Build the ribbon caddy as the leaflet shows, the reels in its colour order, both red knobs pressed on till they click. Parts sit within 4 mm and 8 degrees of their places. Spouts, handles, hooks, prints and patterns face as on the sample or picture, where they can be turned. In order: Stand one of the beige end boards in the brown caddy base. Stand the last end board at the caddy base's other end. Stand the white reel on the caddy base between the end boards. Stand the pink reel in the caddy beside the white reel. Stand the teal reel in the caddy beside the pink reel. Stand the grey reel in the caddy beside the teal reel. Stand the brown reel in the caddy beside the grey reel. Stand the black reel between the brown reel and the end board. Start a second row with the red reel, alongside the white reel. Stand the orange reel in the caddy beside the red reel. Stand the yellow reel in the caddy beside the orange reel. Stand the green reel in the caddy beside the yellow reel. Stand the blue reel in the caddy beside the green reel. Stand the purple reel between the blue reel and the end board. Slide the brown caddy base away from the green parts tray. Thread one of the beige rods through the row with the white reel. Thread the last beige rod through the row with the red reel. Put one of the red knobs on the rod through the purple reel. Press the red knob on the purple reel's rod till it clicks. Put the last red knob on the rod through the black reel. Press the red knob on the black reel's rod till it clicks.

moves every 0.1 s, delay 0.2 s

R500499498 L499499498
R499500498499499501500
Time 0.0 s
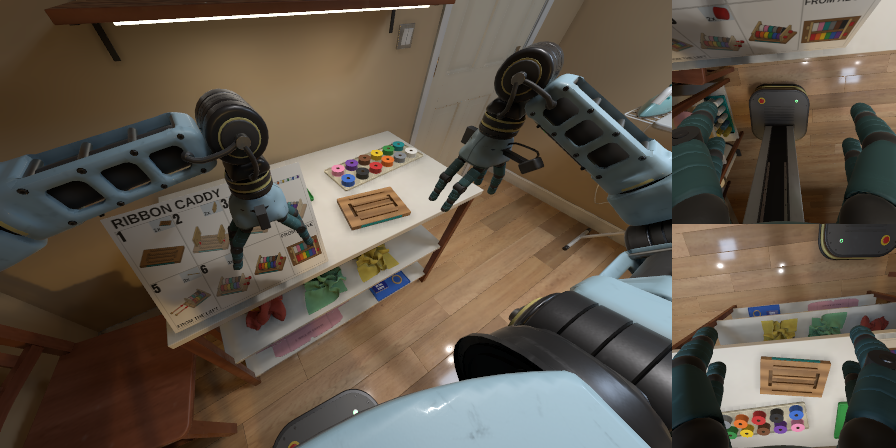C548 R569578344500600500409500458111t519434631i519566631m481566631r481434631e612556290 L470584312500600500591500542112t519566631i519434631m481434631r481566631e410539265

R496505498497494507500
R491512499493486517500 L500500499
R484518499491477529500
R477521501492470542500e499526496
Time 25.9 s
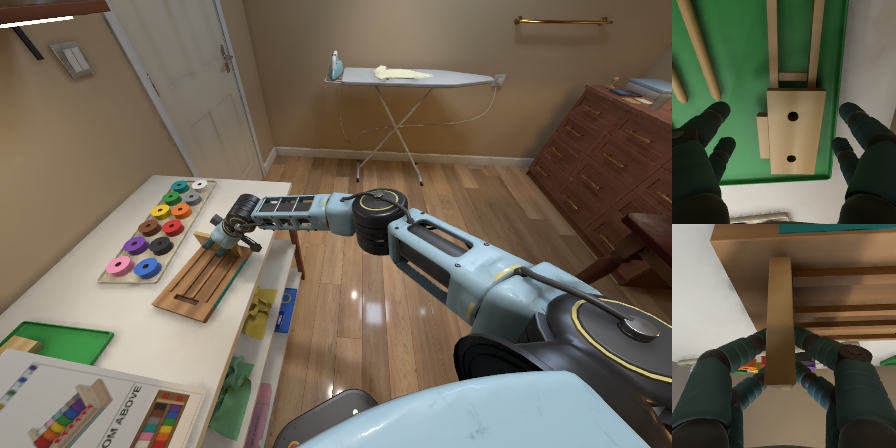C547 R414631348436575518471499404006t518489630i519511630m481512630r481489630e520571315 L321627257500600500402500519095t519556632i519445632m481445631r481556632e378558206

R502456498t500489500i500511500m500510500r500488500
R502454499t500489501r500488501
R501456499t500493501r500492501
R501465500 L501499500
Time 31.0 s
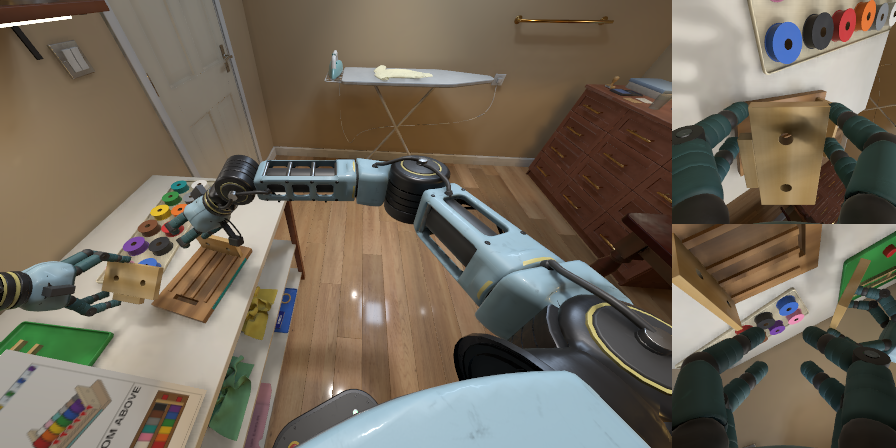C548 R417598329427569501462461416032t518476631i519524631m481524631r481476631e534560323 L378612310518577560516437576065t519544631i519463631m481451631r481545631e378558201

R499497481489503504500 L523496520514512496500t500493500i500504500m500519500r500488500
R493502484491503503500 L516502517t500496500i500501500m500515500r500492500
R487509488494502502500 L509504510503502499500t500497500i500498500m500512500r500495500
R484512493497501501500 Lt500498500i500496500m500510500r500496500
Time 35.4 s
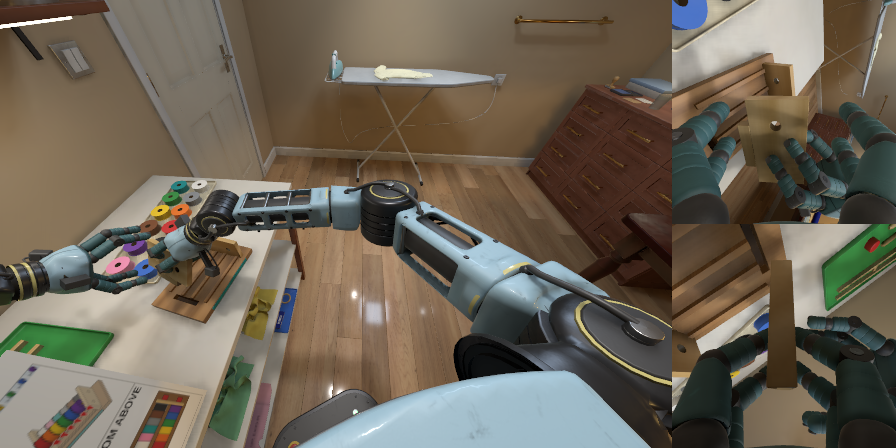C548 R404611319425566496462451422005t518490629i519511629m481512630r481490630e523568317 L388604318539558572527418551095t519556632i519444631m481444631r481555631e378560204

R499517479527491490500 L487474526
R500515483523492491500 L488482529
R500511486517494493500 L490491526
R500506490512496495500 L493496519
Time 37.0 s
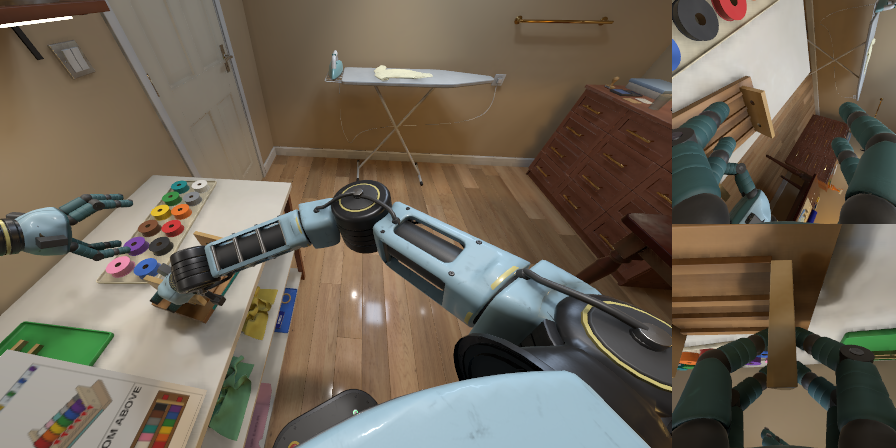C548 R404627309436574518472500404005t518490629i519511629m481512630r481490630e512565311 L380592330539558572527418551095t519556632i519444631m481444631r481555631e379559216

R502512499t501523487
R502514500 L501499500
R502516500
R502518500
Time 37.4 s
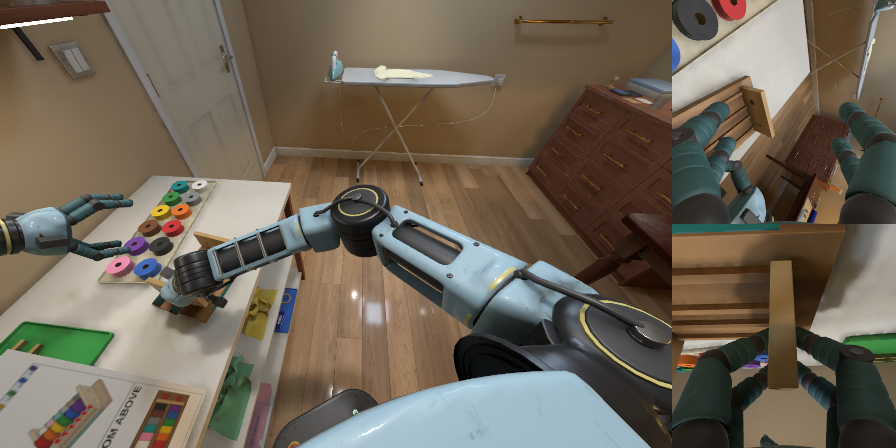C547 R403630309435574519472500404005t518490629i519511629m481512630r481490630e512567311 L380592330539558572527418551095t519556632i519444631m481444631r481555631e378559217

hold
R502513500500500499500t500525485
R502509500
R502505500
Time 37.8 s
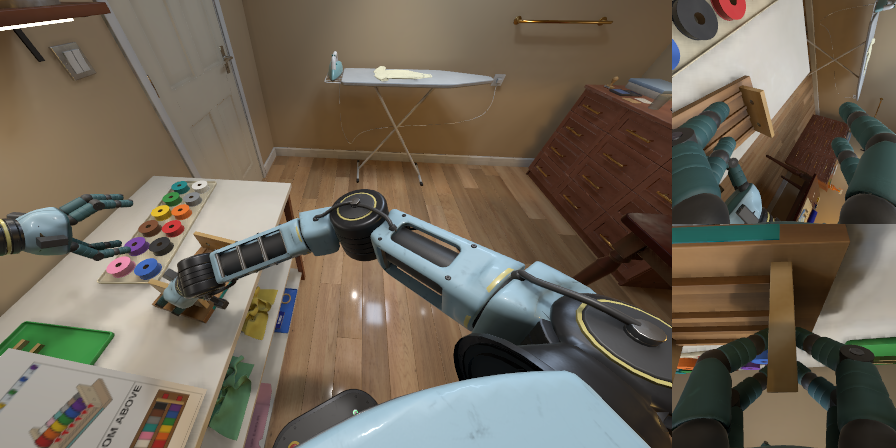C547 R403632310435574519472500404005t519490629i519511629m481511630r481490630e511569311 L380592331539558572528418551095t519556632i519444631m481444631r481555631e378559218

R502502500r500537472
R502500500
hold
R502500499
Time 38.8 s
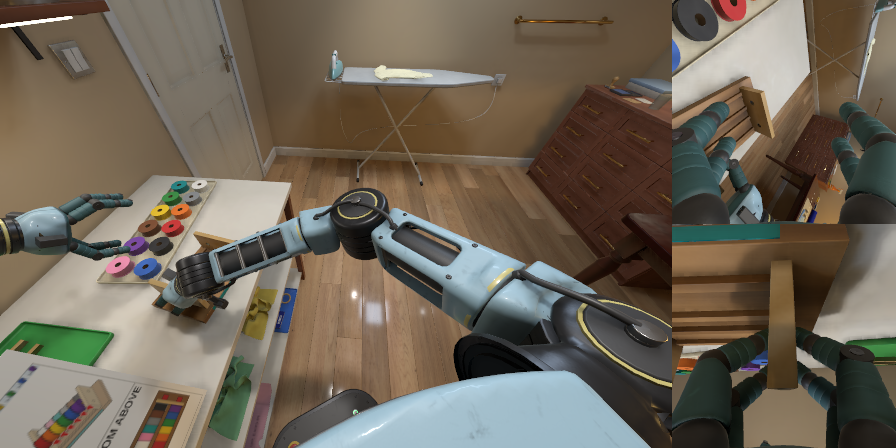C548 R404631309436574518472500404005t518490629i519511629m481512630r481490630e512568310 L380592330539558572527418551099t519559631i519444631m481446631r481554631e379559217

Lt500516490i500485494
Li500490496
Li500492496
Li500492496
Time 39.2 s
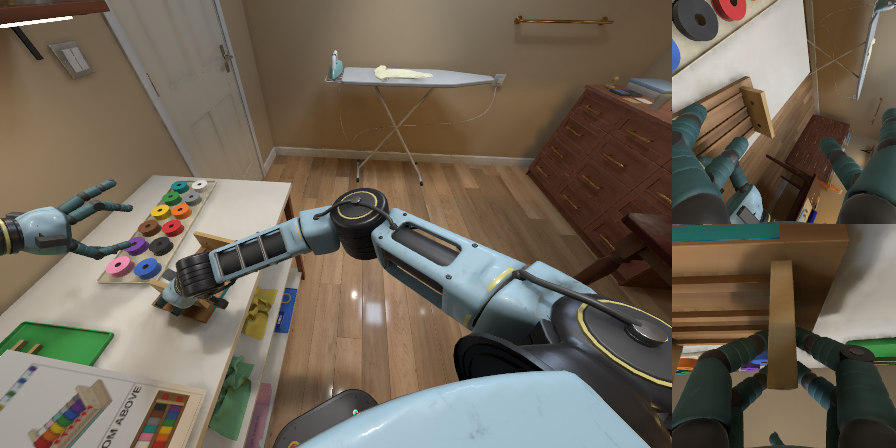C548 R404631309436574519472500404005t518490629i519511629m481512630r481490630e512568310 L380592330539558572527418551112t519590618i519425625m481457631r481543632e379559217

Li500493496
Li500493496
Li500493496
Li500494496
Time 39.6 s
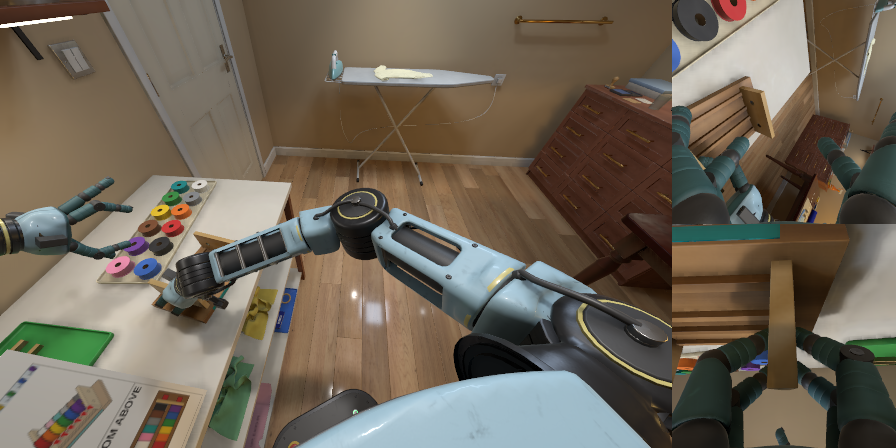C548 R404631309436574519472500404005t518490629i519511629m481512630r481490630e512568310 L380592330539558572527418551112t519592616i519416620m481458631r481541632e379559217

Li500496497
Rt500519490i500471482m500470481r500530481 L502498499
Rt500507497i500489495m500489495r500511495 L502492499
R502498500t500499500i500501500m500501500r500499500 L501484499
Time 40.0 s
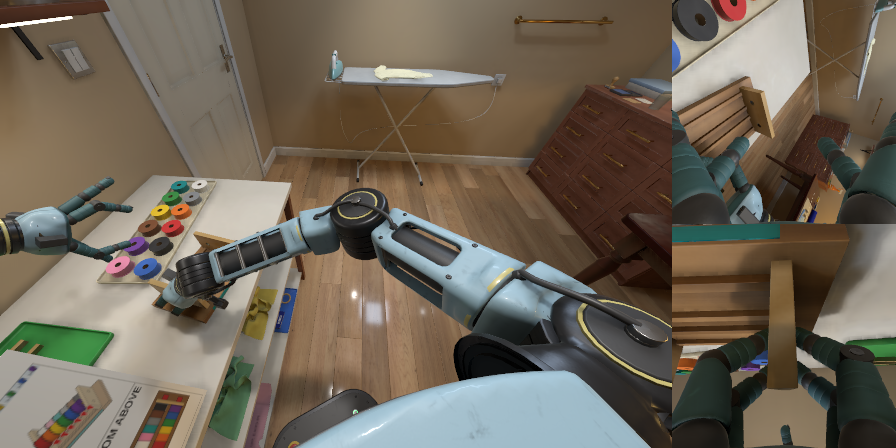C548 R404631309436574519472500404005t518490629i519511629m481512630r481490630e512568310 L380592330539558572527418551112t519592616i519408616m481458631r481541632e379559217

R502489500t500497500i500503500m500503500r500497500 L501478500
R502477500t500495500i500505500m500505500r500495500e500486504 L501477500
R502461500t500481501i500518501m500518500r500480500e503476507 L502477500
R505453501t500472501i500531500m500529500r500471500 L502480499
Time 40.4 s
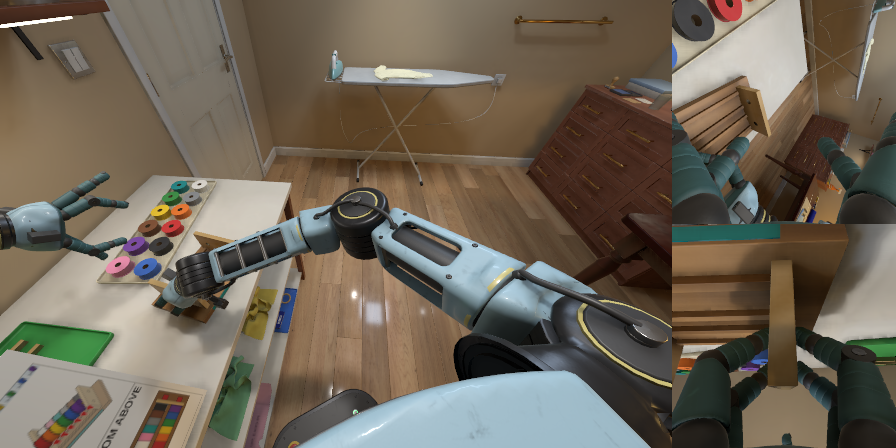C548 R404631309436574518472500404009t518487629i519513630m481514630r481488630e512568311 L380588330539558572527418551112t519592616i519408615m481458631r481541632e378558216

R520459511499501499500t500476502i500524501m500524501r500475501 L502486499
R537472523498502497500m500515500
R553486535497503496500m500505500
R563495541497503495500t500499500e554489524
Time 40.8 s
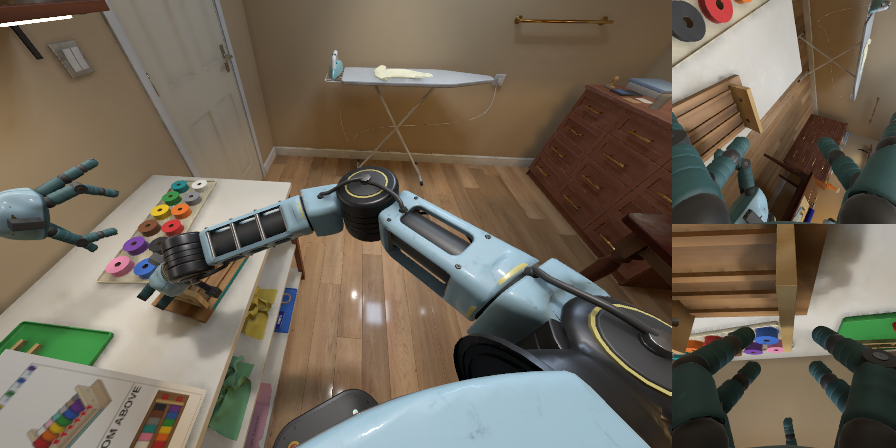C547 R406616310436574519472500404057t518463631i519537631m481536631r481465631e515559314 L380581330539558572527418551112t519592616i519408615m481458631r481541632e378556217

R568499544497503495500e560490521
R569502544497503495500e560492516 Le500498502
R569503544497504496500e560495511
R569504544497504496500e559496506
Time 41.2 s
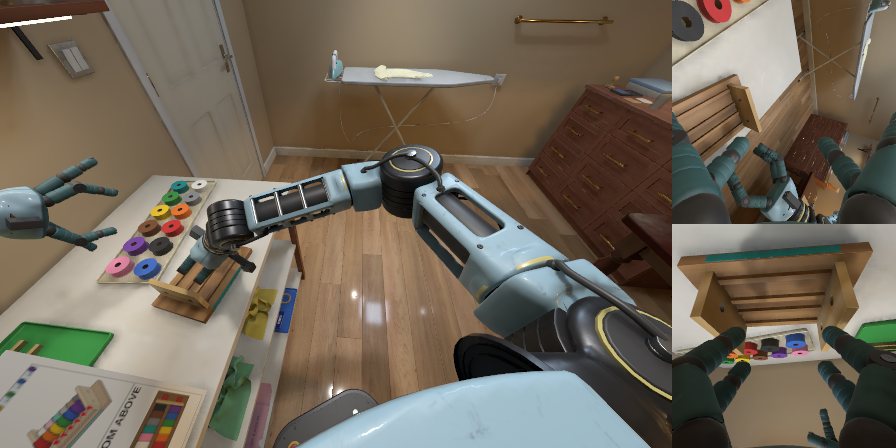C548 R425613324440578519468499405066t518459631i519541631m481541631r481459631e533555323 L380581330539558572527418551112t519592616i519408615m481458631r481541632e378556217

R570504545498503496500
R570504545498503497500
R570505545499503497500
R570506544499504498500
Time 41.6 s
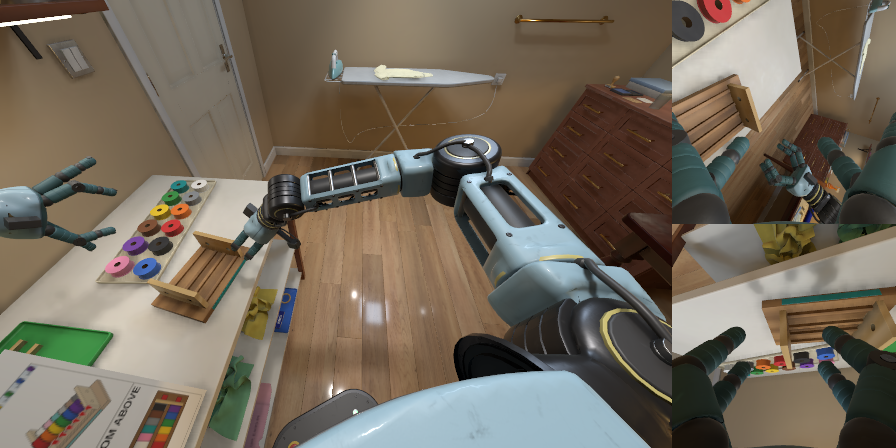C548 R449614340445581519464497407066t518459631i519541631m481541631r481459631e554553326 L380580330539558572527418551112t519592616i519408615m481458631r481541632e378555217

R570506545e547502487
R569506545500503499500e541502486
R569507544500503499500e537501485
R568508543501504499500
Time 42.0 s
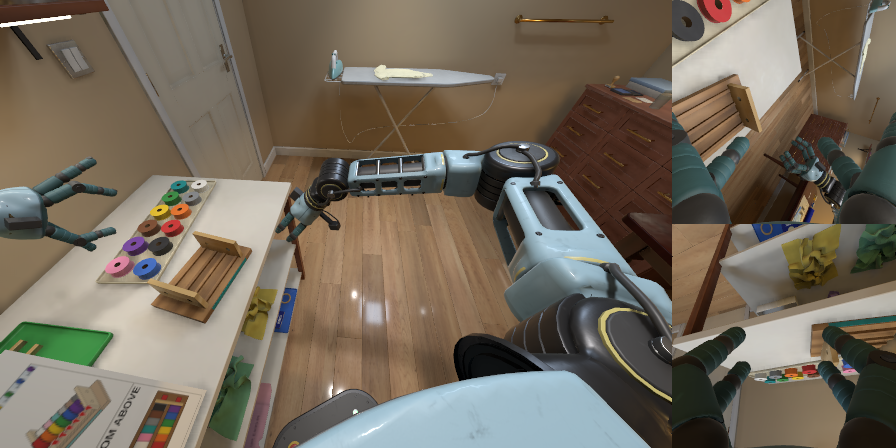C548 R472616356447583519461497408066t518459631i519541631m481541631r481459631e573554323 L380581330539558572527418551112t519592616i519408615m481458631r481541632e378555217

R568507544
R568507544501503500500
R568508544502503501500
R568509543503503502500
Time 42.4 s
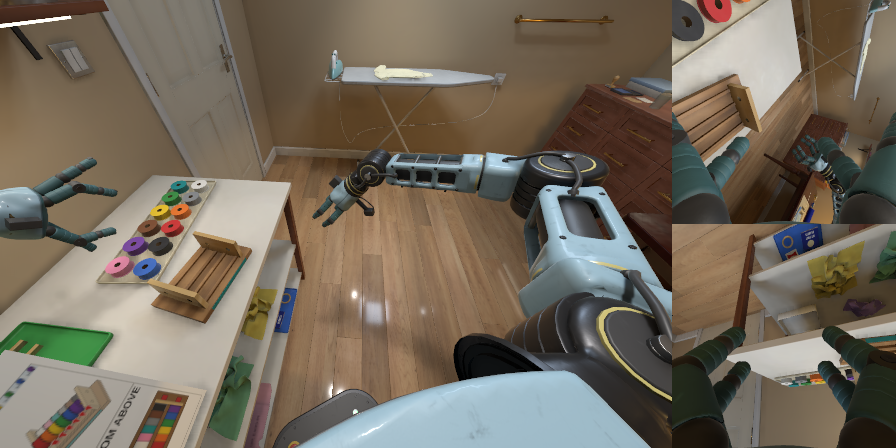C548 R496618372448583522458497409066t518459631i519541631m481541631r481459631e586555317 L380581330539558572527418551112t519592616i519408615m481458631r481541632e378555217

R567509543503503502500
R565508541503503502500
R558508536503503502500
R549507531503502501500
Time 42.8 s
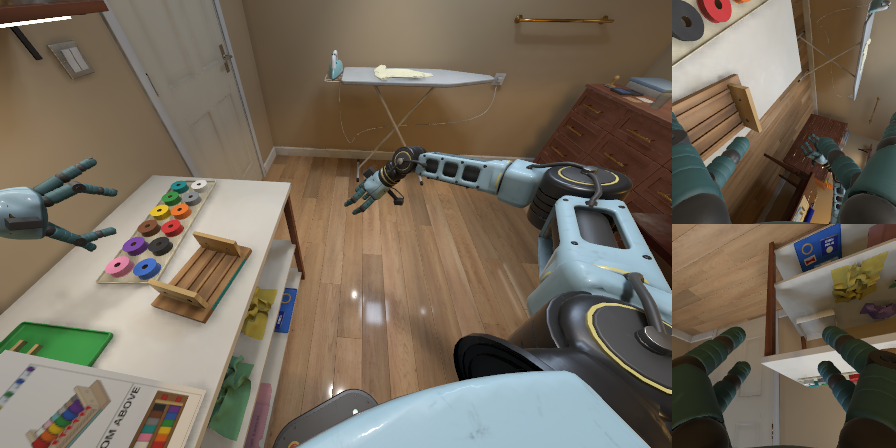C548 R519621388447581525455498411066t518459631i519541631m481541631r481459631e592558313 L380580330539558572527418551112t519592616i519408615m481458631r481541632e378555217

R537505523503502501500
R525503516
R513501508
hold
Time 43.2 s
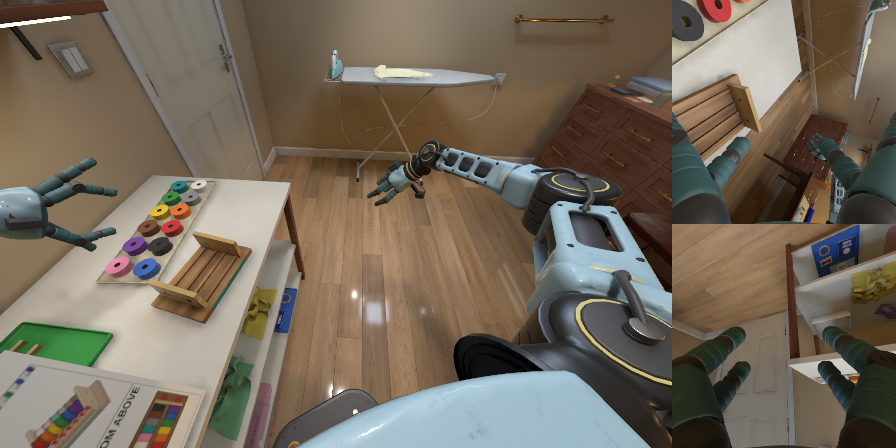C548 R537624400446579528453499412066t518459631i519541631m481541631r481459631e591561314 L380581330539558572528418551112t519592616i519408615m481458631r481541632e378555216

hold
hold
hold
hold
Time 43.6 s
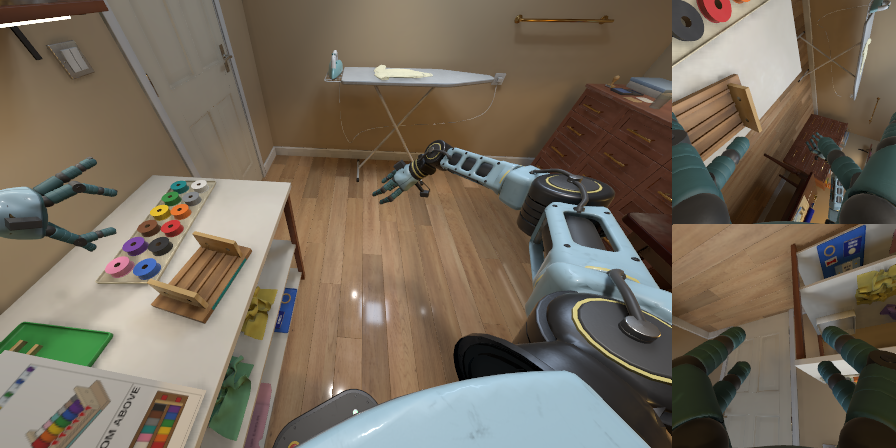C548 R540625402446579529452500412066t518459631i519541631m481541631r481459631e590562314 L380581330539558572527418551112t519592616i519408615m481458631r481541632e378555217

L500500499
R499500498 L499500498
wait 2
R500499499
hold
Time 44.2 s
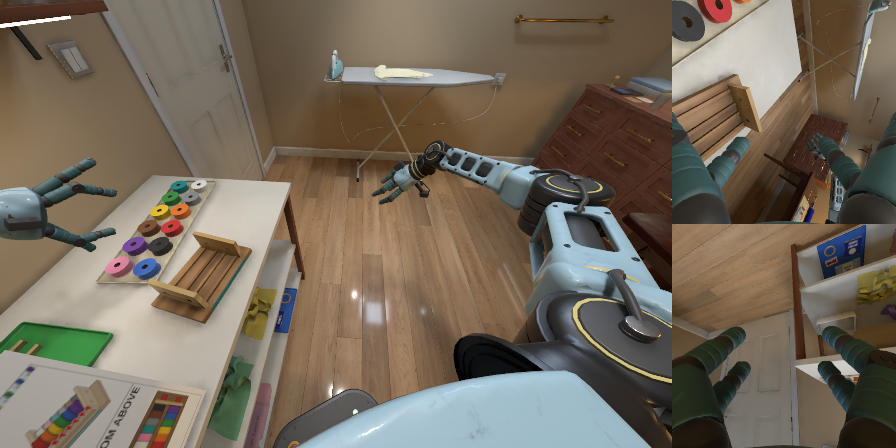C548 R540625402446579529452500412066t518459631i519541631m481541631r481459631e590562314 L379581330539558572527418551112t519592616i519408615m481458631r481541632e378555216

hold
B501499502
B503496508
B506491518
B510487528
B514482536
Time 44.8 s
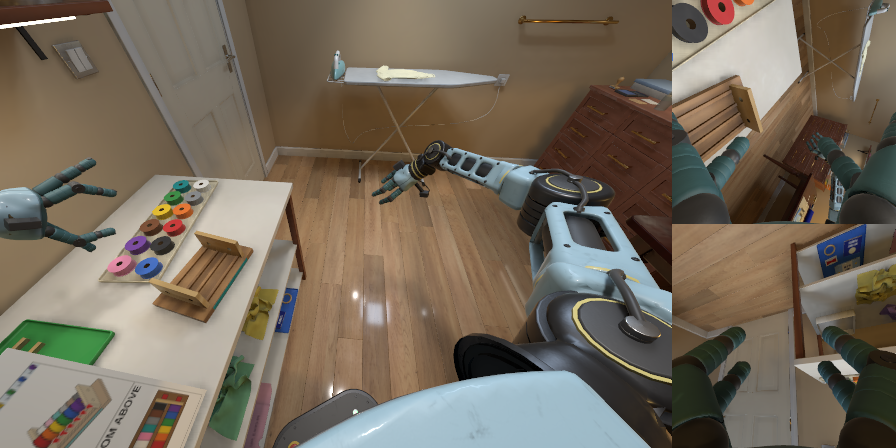C547 R540624403446579530452500412066t518459631i519541631m481541631r481459631e591562314 L379581330539558572527418551112t519592616i519408615m481458631r481541632e378555217

B518478544
B521475552
B523472560
B525469566
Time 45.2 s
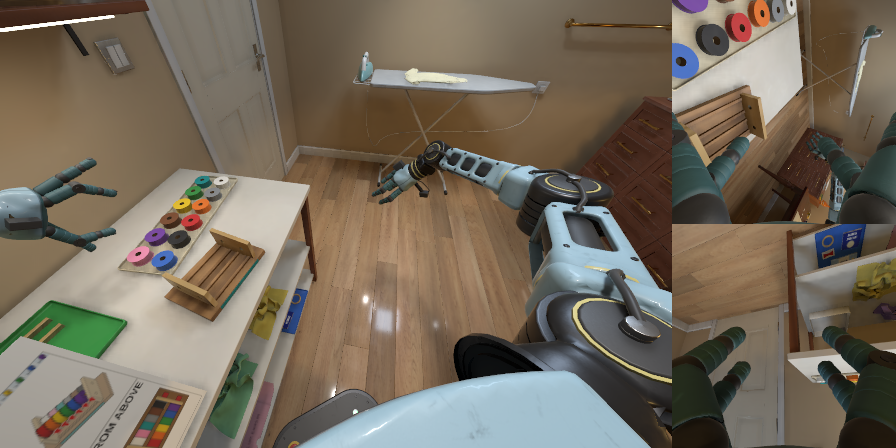C547 R540625403446579529452500412066t518459631i519541631m481541631r481459631e591562311 L379581330539558572527418551112t519592616i519408615m481458631r481541632e377555218

B528467571
B530465575
B531464578
B532463580
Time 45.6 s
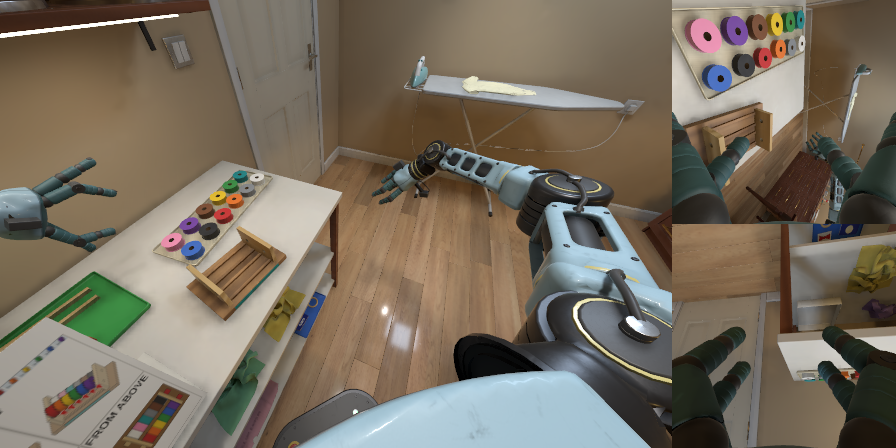C547 R540625403446579530452500412066t518459631i519541631m481541631r481459631e591562310 L379581330539558572528418551112t519592616i519408615m481458631r481541632e376555219

B532462581
B532462581
B532463580
B531464577
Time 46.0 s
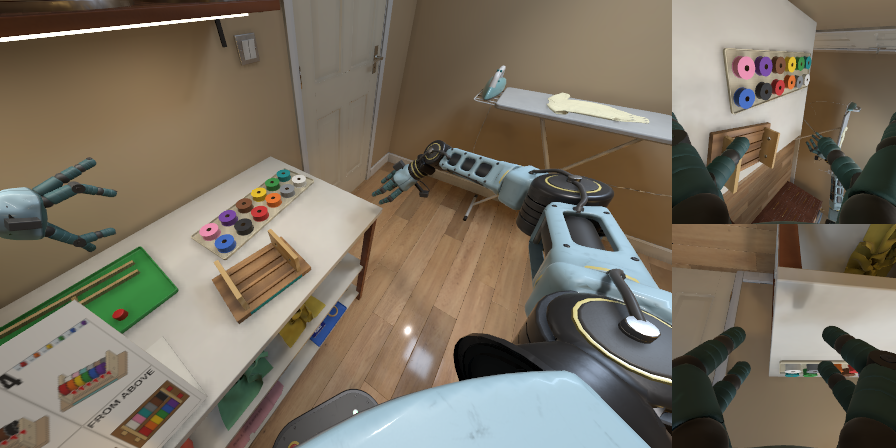C548 R540625402446579529452500412066t518459631i519541631m481541631r481459631e591562309 L379581330539558572527418551112t519592616i519408615m481458631r481541632e376555218

B529466574
B527468569
B525470564
B522473557
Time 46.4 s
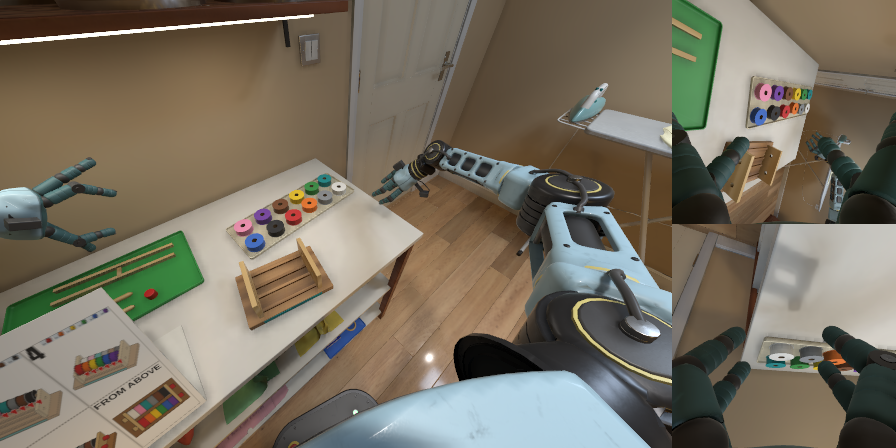C548 R540625402446579529452500412066t518459631i519541631m481541631r481459631e591562309 L379581330539558572528418551112t519592616i519408615m481458631r481541632e376555218

B519476550
B516480542
B513484534
B510488525
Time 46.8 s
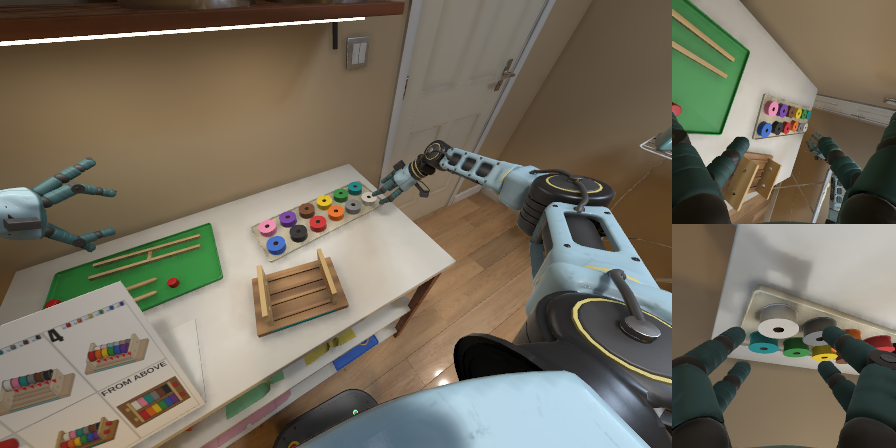C548 R540625402446579529452500412066t518459631i519541631m481541631r481459631e591562311 L379581330539558572528418551112t519592616i519408615m481458631r481541632e377555217

B506493515
B502497506
hold
hold
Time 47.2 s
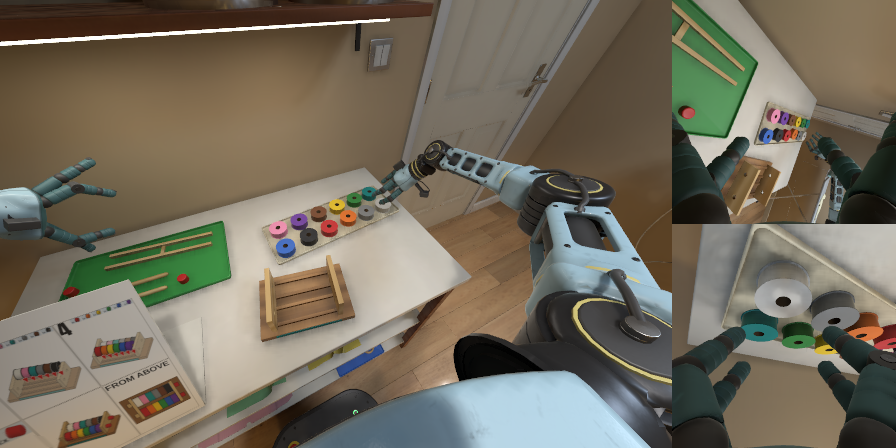C548 R540625402446579529452500412066t518459631i519541631m481541631r481459631e590562313 L379581330539558572528418551112t519592616i519408615m481458631r481541632e377555216

hold
hold
R499509501
R499517501
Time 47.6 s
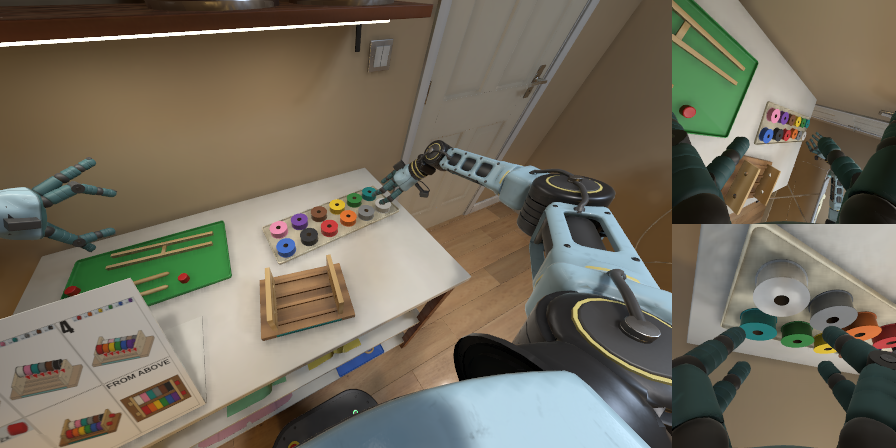C548 R540625402446579530452500412066t518459631i519541631m481541631r481459631e590562314 L379581330539558572528418551112t519592616i519408615m481458631r481541632e378555217

R499522501
R499521500
R500519500
R500516499
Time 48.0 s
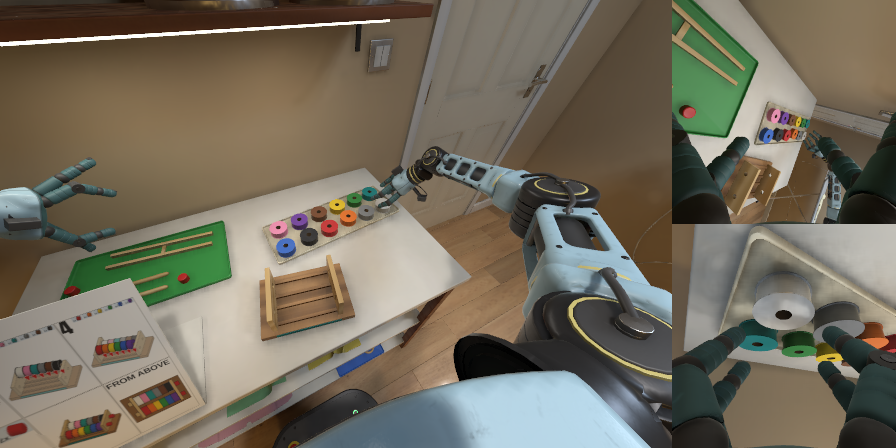C548 R540630403446579529452500412066t518459631i519541631m481541631r481459631e588564315 L379581330539558572528418551112t519592616i519408615m481458631r481541632e378555216

R500510499
hold
hold
hold
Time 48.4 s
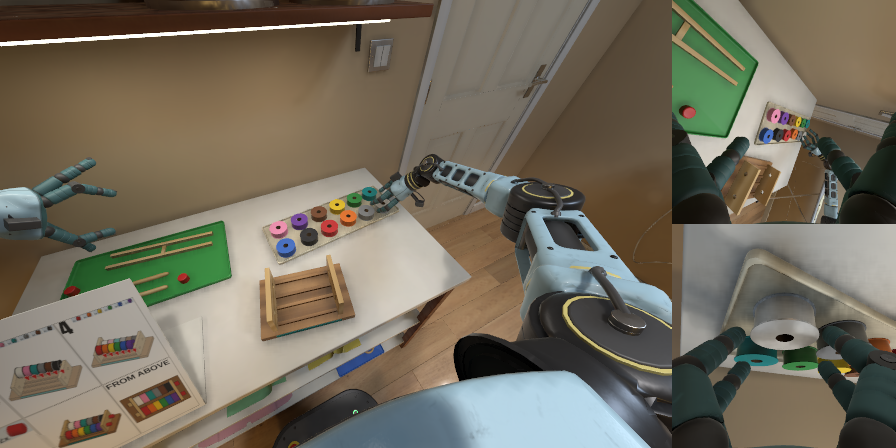C548 R540636403446579529452500412066t518459631i519541631m481541631r481459631e586567316 L379581330539558572528418551112t519592616i519408615m481458631r481541632e378555216

Rt500505500i500495500m500495500r500505500 L511500500498498497500i500498498
L522501502495495494500
Ri500495500m500495500 L535502504492492491500
Rt500505500i500495500m500495500r500505500 L544503505490489489500i500498498
Rt500503500 L550504506489488488500
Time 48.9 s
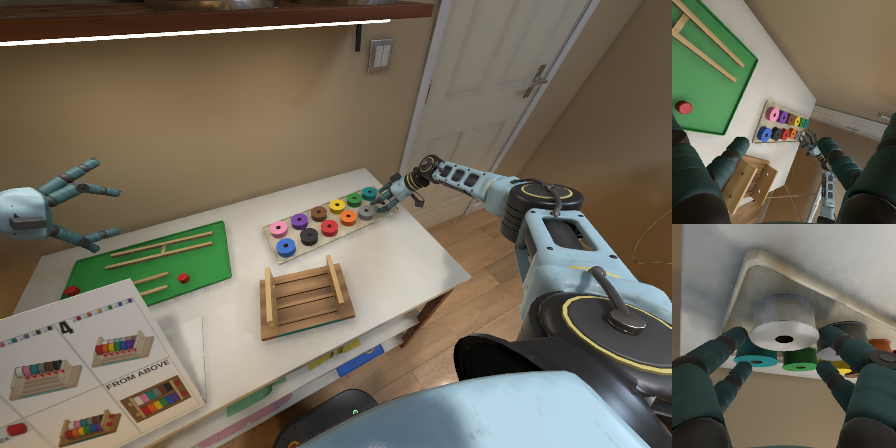C548 R540636403446579529452500412060t518462631i519539631m481538631r481462631e586567316 L383581330539558571524419553112t519592616i519407614m481458631r481541632e378555216

R501498499t500506499i500490499m500490499r500510499 L551504506489488487500
R500489499t500510498i500484497m500485497r500515497 L551504506489488486500
R499478498t500511498i500482497m500485497r500516497 L551504506489488486500
R493468494498501502500t500512498i500482497m500488498 L551503506489488486500
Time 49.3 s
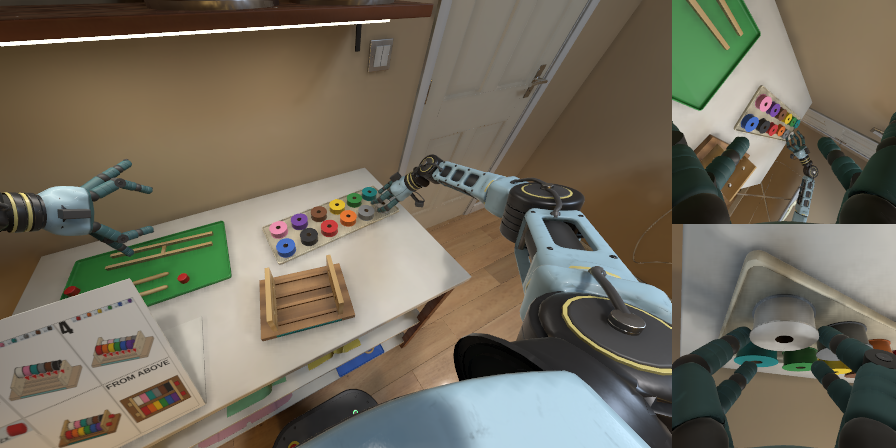C548 R540636403446579529452500412054t518465631i519536631m481533631r481467631e586567316 L398583333538562569505424565112t519592616i519405613m481458631r481541632e378553218

R486462488495502504500t500509499i500486498m500498500r500502500 L552504505488488487500
R472461478491504507500t500507499i500489499m500504501r500496501 L551504505488487487500e508488525
R460462470487506510500t500506500i500491500m500507502r500493502 L551504506488487487500e509489526
R451463463484508513500t500505500i500493500m500507502r500493502 L550504506489487486500e511490528
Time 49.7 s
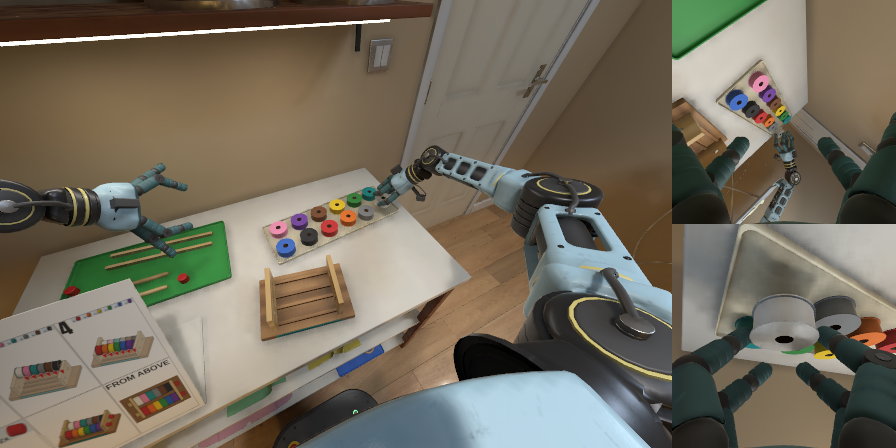C548 R538627402445579528451497413052t518466631i519535631m481519628r481481629e589563314 L416584336538565566482435574112t519592616i519405613m481458631r481541632e379551224

R447463460483508514500t500504500i500493500m500506501r500494501 L551504506489488486500e513492530
R445463459482508514500t500503500i500494500m500505501r500495501 L550504506489488486500e514492529
R445463459482508515500i500494499r500496500 L550504506488488486500e517491531
R445463459482508515500i500495499m500503500 L550504506488487486500e518492530
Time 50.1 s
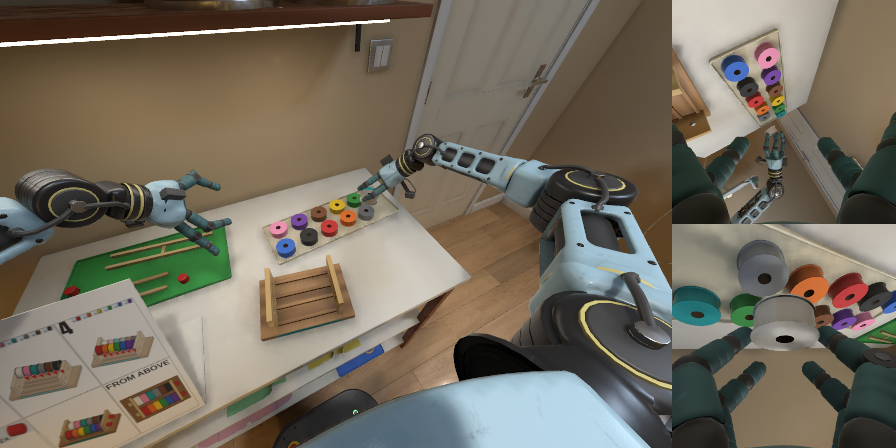C548 R522614390437575521445476420053t518466631i519536631m481526630r481474631e593559312 L434586339539567563461450578112t519592616i519405613m481458631r481541632e382547233

R445463459482507515500r500498500 L551504506488487487500
R446463459483507514500m500502500 L551504505489488487500
R448466460483507514500t500503499r500499500 L550505505489488487500
R453473464485506512500 L546506506490489488500
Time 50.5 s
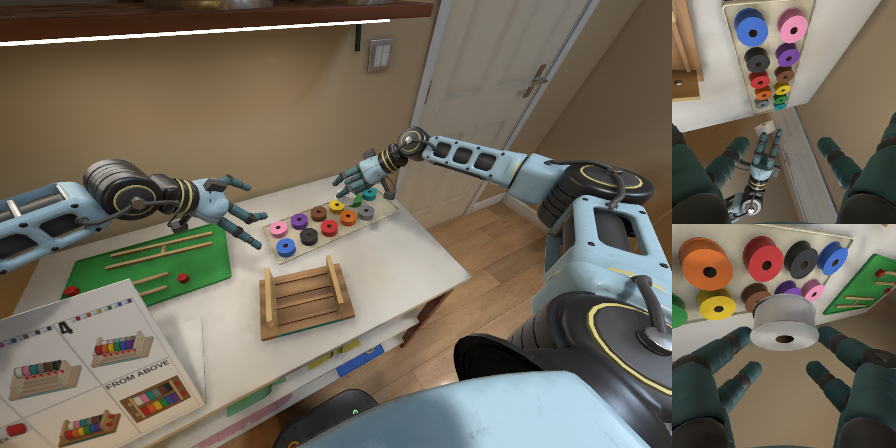C548 R503601376427567513444451433054t518466631i519536631m481530631r481470631e594556311 L452588341541570559442470576112t519592616i519405613m481458631r481541632e388544244

R460481469488505510500i500494500m500499500r500501500 L542509508491490489500
R470493476492503507500t500504500i500493500m500498500r500502500 L533514511
R480501482t500505500i500491499m500497500r500503500 L525518514497497496500
R489504489 L517518514
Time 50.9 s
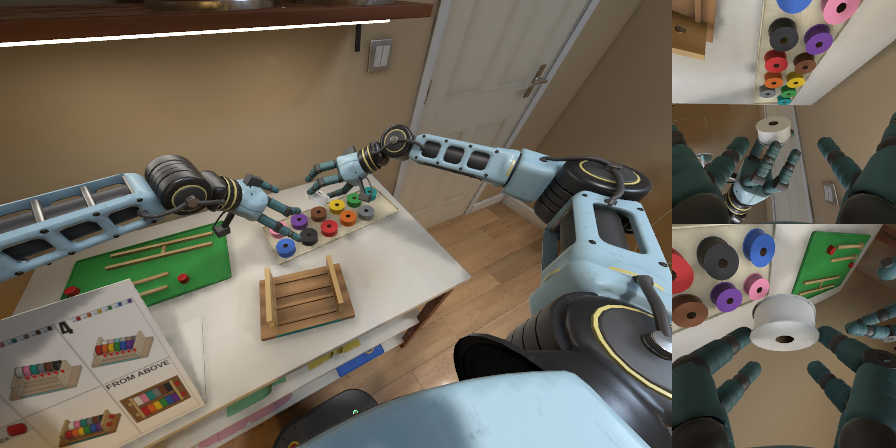C548 R487591364419558508447433449054t518466631i519536631m481531631r481470631e593555313 L469590344543571556429488570112t519592616i519405613m481458631r481541632e397544254

Ri500493499m500499500r500501500 L511515511500499499500
Rt500504500i500494500m500501500r500499500 L506509506
Ri500495500r500498500
Rm500502500
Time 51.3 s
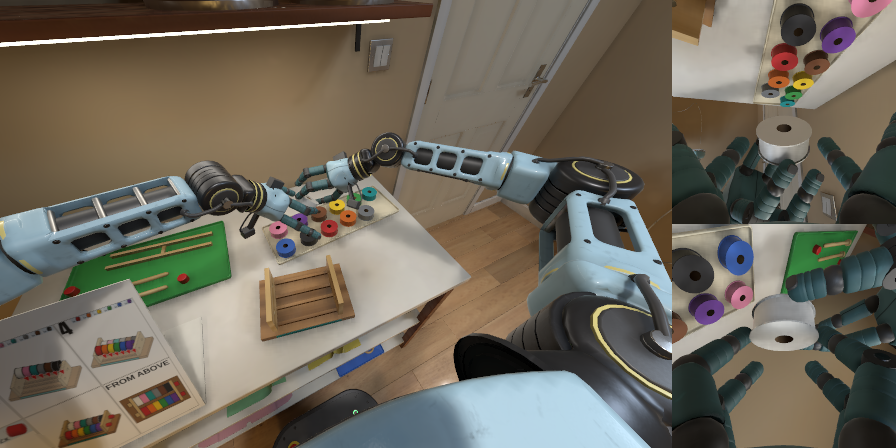C548 R482592359417556507448429452053t518466631i519535631m481528631r481472631e592555313 L476597349544571555427493568112t519592616i519405613m481458631r481541632e403547261

Rt500503499i500495499r500498500
hold
Ri500495499m500501500
Rt500503500
Rt500504500i500494500m500499500r500501500 L499499499
Rt500505500i500492499m500498500r500502500
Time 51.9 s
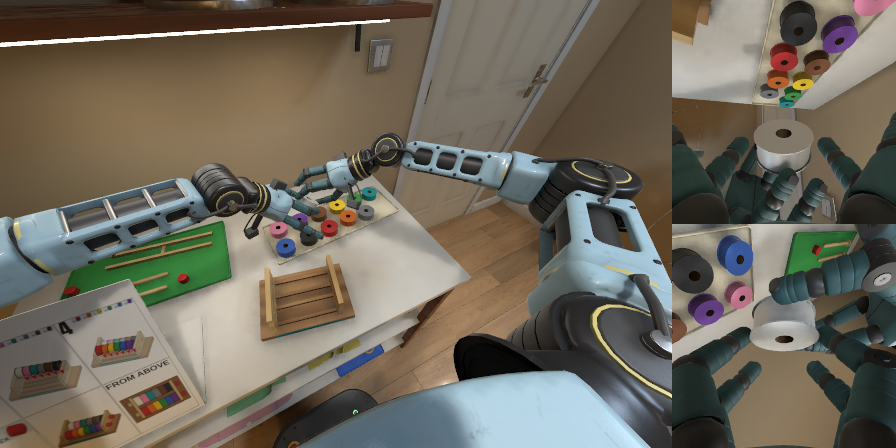C548 R482592359417556506449429452054t518465631i519536631m481530631r481470631e591555313 L477598350544571555427493567112t519592616i519405613m481458631r481541632e404548261

Ri500491499m500497499r500503499 L499499498
Ri500492499m500498500r500502500 L499499498
Ri500493500m500499500r500501500
Rt500504499i500494499m500501500r500499500
Ri500495499m500502500r500498500
Rt500503500 Lm500507500r500493500
Rm500502500r500498500
Ri500495500 Lm500507500r500493500
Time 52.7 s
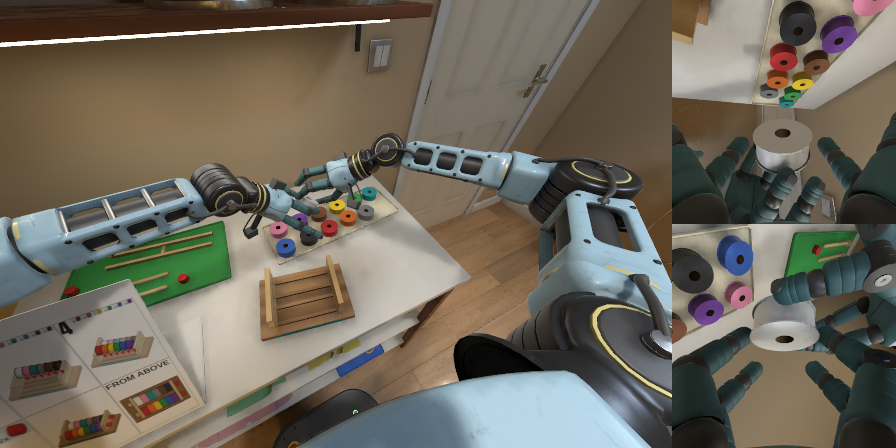C548 R482592359417556506449429452053t518466631i519536631m481529631r481471630e591555313 L477598350544571555427493567112t519592616i519405613m481458631r481541632e404548261

Rt500504500i500495500 Lm500507500r500493500
Rt500505499i500492499m500498500r500502500 Lm500507499r500493499
Rt500506499i500491499m500496500r500504500 Lr500493499
hold
Rt500505500i500492500m500499500r500501500
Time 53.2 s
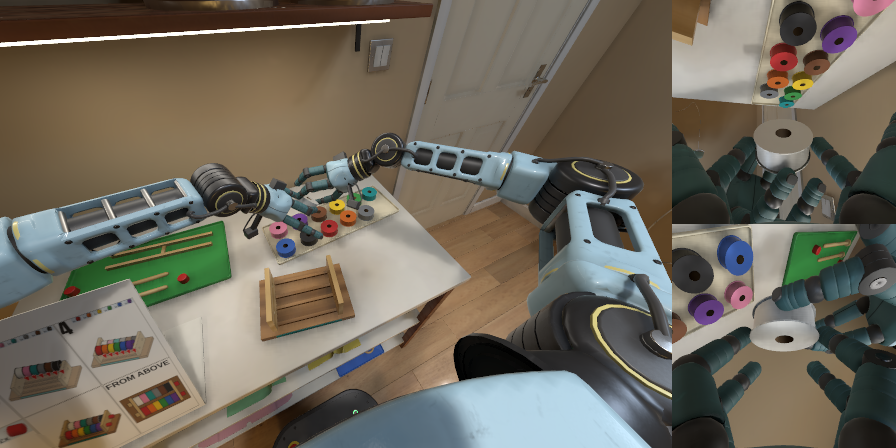C548 R482592359417556506449429452053t518466631i519535631m481530631r481470630e591555313 L477598350544571555427493567112t519592616i519405613m481465631r481534632e404548261

Rt500504500i500493500m500501500r500499500
Rt500503500i500494500m500502500r500498500
Rm500503500r500497500
Ri500495499
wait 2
Rt500501500i500498500
Rt500499500i500500501m500499500r500501500
Rt500498500i500502500m500502500r500498500
Rt500496500i500504500m500504500r500496500
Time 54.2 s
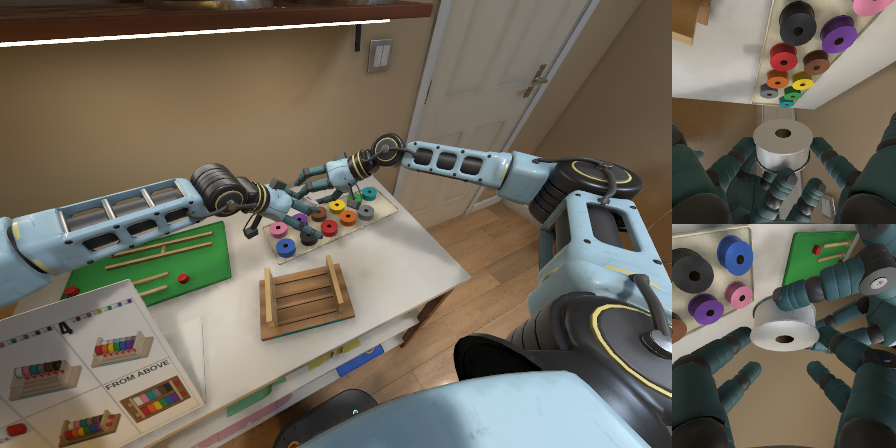C548 R482592359417556506449429452054t518465631i519536631m481530631r481470630e592555313 L477598350544571555427493567112t519592616i519405613m481465631r481534631e404548261

Rt500492500i500508500m500511500r500489500
Rt500494500i500505500
Rt500497500i500502500
hold
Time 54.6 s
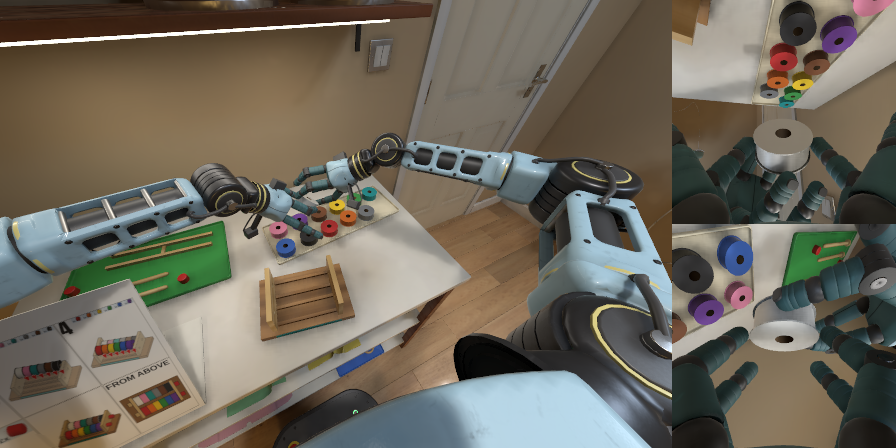C548 R482592359417556506449429452065t518460631i519541631m481535631r481464631e592555313 L477598350544571555427493567112t519592616i519405613m481465631r481534631e404548261

R502496502 L497502495500501501500
R507488508501499499500m500501501r500499501 L493508489499502503500
R501493513506494497500 L490513479497504509500
R485510516515486493500e472499518 L490515470494507516500
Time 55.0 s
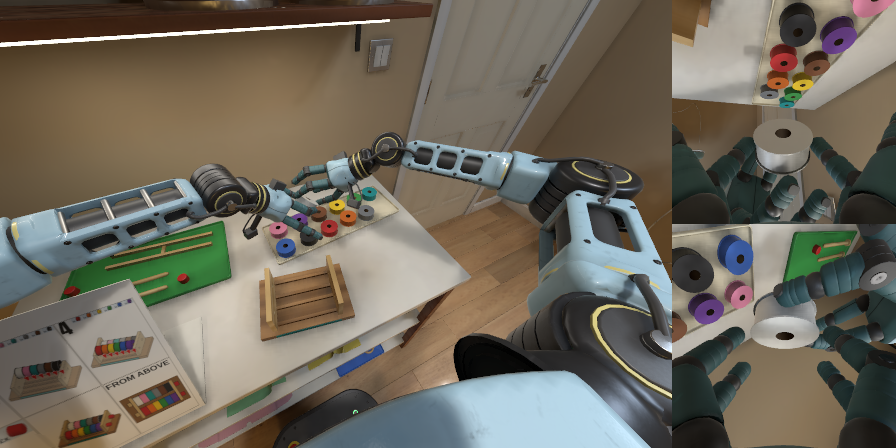C548 R482591360417556506449429451067t518458631i519542631m481540631r481459630e591555313 L476598350544571555427492568112t519592616i519405613m481465631r481534631e404548261

R466531515523478489500e454503526 L490515463490511523500
R452546514529474486500e441508528 L490515458487515528500
R446553512531472485500e432515525 L489515456485517530500e514478506
R444556510531472484500 L490514456485519530500e517480508
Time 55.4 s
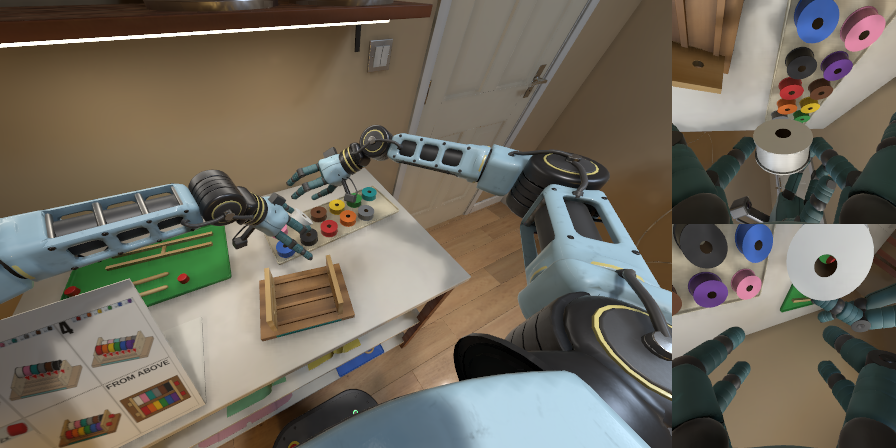C548 R476596366421562502454444431067t518458631i519542631m481541631r481459631e584555318 L473604340533583545436484575112t519592616i519405613m481465631r481534631e402545260

R448552508529473486500 L490513460485518528500e519483509
R454546506526477487500 L491511465486517524500
R463537505521482490500 L493508472488514519500
R473526504516487492500 L495506480490510514500
